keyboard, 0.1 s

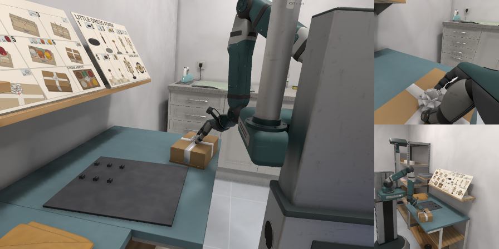R 68 354 945, -62 78 5, 7 -1 100, 31, tips 14 16 124, 15 79 125, 6 45 63. Base. Camera 439, 2 30 95, 100 -6 0

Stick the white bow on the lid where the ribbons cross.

> x15 thumb 0 -4 1 index 0 5 1
